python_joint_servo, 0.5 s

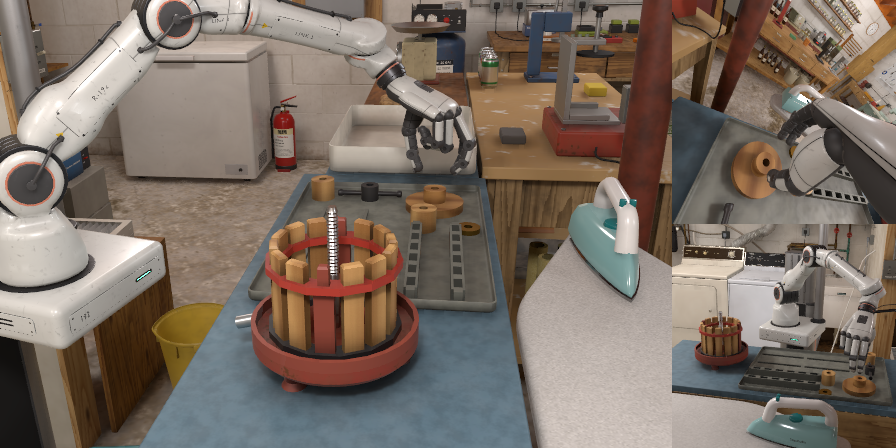R joints -52 42 64 -60 65 56, 633 541 107, 8 -2 -100, 100 -4 9, 61, tips 21 25 177, 33 108 178, 9 108 178, -14 57 94, -30 56 85. Torso joints 510. Base. Camera 941 -816 538, -34 86 -38, 93 36 -2
arm.servo_j([-0.904, 0.741, 1.112, -1.041, 1.127, 0.969])
arm.gripper.move(0.061)
arm.move_thumb(0.021, 0.025, 0.177)
arm.move_index(0.033, 0.108, 0.178)
arm.move_middle(0.009, 0.108, 0.178)
arm.move_ring(-0.014, 0.057, 0.094)
arm.move_little(-0.030, 0.056, 0.085)
torso.move(0.510)
base.move(0.000, 0.000, 0.000)

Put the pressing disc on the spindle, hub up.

arm.servo_j([-0.906, 0.755, 1.138, -1.047, 1.070, 1.034])
arm.move_thumb(0.021, 0.026, 0.177)
